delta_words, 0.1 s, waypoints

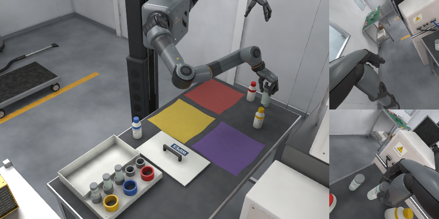R 509 900 1269, 1 100 0, 93 -1 -37, 20, tips 16 29 123, 25 66 124, 6 66 124, -13 42 57. L 514 680 1673, -1 100 0, -91 -1 41, 96, tips 17 13 122, 29 -106 123, 6 -107 125, -18 -107 121. Base. Camera 1039, 0 63 78, 100 0 0

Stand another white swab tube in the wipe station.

R left 14 up 63 near 12 tipaway 0 close 15t501510498i499494498m500496498r500499501 L right 0 tipright 1
